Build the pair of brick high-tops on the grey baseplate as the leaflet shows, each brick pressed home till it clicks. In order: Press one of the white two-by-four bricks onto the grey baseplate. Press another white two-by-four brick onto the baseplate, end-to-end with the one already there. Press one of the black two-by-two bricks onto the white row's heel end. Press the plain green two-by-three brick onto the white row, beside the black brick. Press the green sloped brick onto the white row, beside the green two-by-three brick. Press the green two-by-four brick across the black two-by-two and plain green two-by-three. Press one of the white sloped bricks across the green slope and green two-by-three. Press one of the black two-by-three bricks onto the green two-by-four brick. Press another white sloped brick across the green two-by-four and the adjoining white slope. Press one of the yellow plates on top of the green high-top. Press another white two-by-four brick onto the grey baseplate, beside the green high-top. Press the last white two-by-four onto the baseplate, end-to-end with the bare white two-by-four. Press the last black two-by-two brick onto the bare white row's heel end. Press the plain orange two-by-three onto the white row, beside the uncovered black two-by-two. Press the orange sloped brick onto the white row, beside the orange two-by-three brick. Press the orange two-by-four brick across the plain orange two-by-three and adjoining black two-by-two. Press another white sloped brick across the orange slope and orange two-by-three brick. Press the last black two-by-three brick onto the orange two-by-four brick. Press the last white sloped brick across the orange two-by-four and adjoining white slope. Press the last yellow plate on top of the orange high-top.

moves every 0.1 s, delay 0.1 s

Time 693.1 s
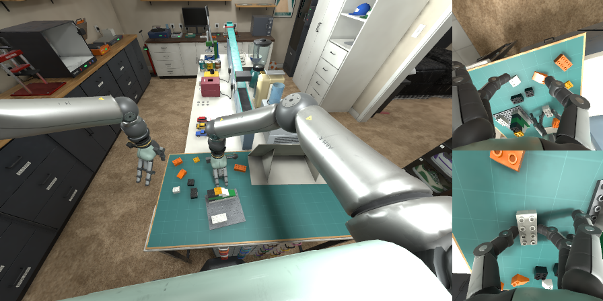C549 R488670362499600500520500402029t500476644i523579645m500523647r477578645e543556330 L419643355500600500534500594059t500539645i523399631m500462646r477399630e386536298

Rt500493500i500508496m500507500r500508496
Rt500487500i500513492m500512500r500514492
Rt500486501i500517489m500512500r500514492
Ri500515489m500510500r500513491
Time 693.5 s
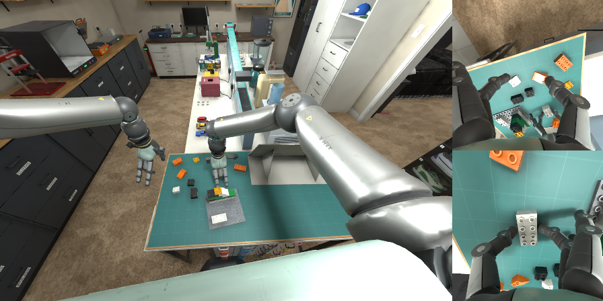C549 R488670362499600500520500402036t500473644i523582643m500527647r477582643e543556330 L419643355500600500534500594059t500539645i523399631m500462646r477399630e386536297

Ri500512491m500505500r500511492
Rr500509493
hold
Ri500502498r500504497
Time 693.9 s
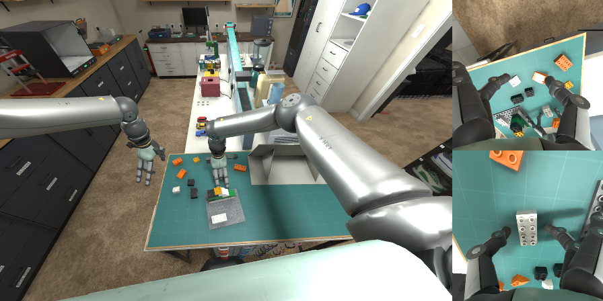C549 R488670362499600500520500402058t500461645i523600631m500537647r477599632e543556330 L419643355500600500534500594059t500539645i523399631m500462646r477399630e386536297

hold
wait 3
R501498499
R501496499
R501492499500500499500
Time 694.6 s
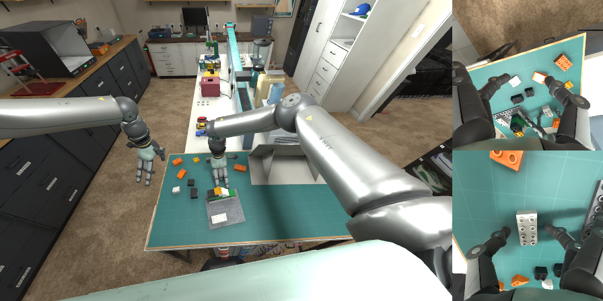C549 R488670362499600500520500402059t500461645i523602629m500537647r477603629e543556330 L419643355500600500534500594059t500539645i523399631m500462646r477399630e386536297

R501488499
R501485498
R501484498
R501487499
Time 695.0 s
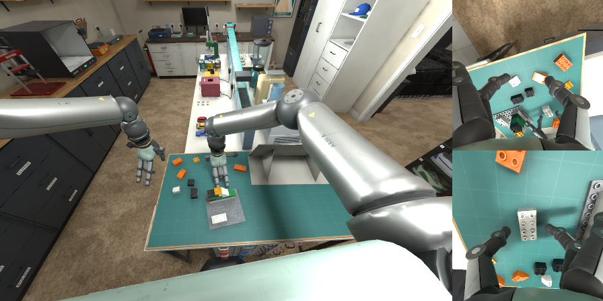C549 R489665362500600500520500402059t500461645i523602629m500537647r477603629e544553330 L419643355500600500534500594059t500539645i523399631m500462646r477399630e386536297

R501492499
hold
hold
R501499499
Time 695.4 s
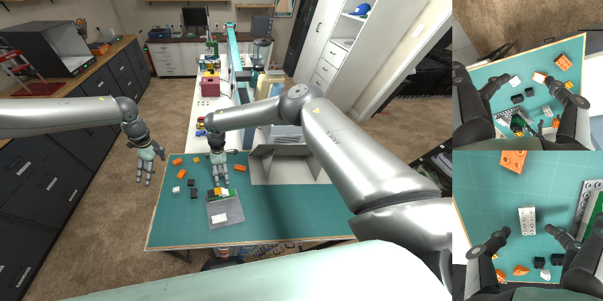C549 R488662362500600500520500402059t500461645i523602629m500537647r477603629e545550330 L419643355500600500534500594059t500539645i523399631m500462646r477399630e386536297

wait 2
R501503499t500504500m500496500
R501509498t500505500m500495500e493504500
R501513498m500495500e492508500
R500514499t500505500m500495500
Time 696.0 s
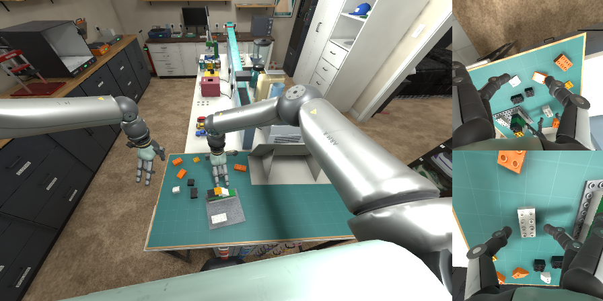C549 R488664361500600500520500402053t500464645i523602629m500534647r477603629e543550330 L419643355500600500534500594059t500539645i523399631m500462646r477399630e385535297

R501512499t500505500m500495500
R502508499t500505500m500495500
R501503499t500506500m500495500
Rt500506500m500495500
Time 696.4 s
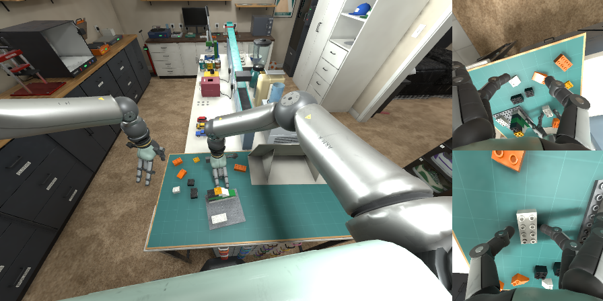C549 R488669362500600500520500402043t500469645i523602629m500529647r477603629e542554330 L419643355500600500534500594059t500539645i523399631m500462646r477399630e386536297

R501499499t500506500m500495500
Rt500506500m500495500
Rt500506500m500495500
Rt500506500m500495500
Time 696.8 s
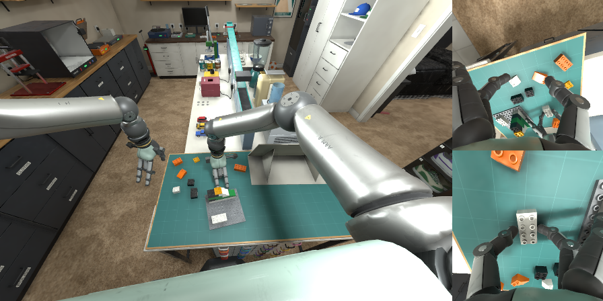C549 R488669362500600500520500402033t500474645i523602629m500524647r477603629e542555330 L419643355500600500534500594059t500539645i523399631m500462646r477399630e386536297

Rt500502499m500499499
R501498498t500513495i500497503m500481493r500498502
R501490498t500524489i500495504m500464482r500495504
R502479497t500531484i500494505m500454472r500493506
R503464494i500494505m500456473r500493505
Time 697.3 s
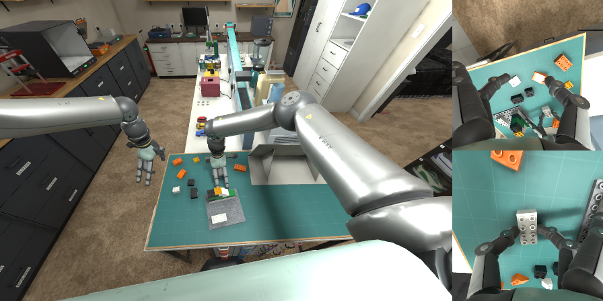C549 R488668361500600500520500402026t500478645i523601631m500522646r477601631e543554330 L419643355500600500534500594059t500539645i523399631m500462646r477399630e386536297

R505454489t500530485i500494505m500455473r500494505
R508451479i500493505r500494505
R511457468i500493505r500493504
R515469457i500493504r500495504e523475497
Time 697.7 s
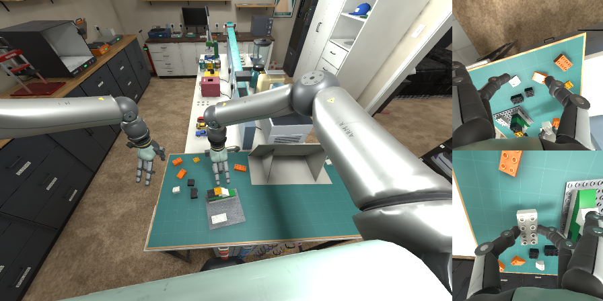C549 R490650356500600501520501402025t500479644i523593637m500521646r477594637e550541330 L419643355500600500534500594059t500539645i523399631m500462646r477399630e386536297

R518483449i500493504r500496503e523484497
R520492445i500493504r500494504
R520498445i500493504r500497502
R518508448i500493503r500501499
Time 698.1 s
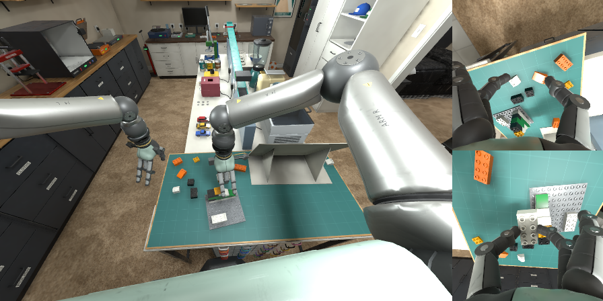C549 R497640335500600501520501402025t500479644i523585641m500521646r477588641e562533329 L419643355500600500534500594059t500539645i523399631m500462646r477399630e385536298

R517519450r500502499
R515530457
R512536465i500499501r500499501e495525504
R509533474r500501499
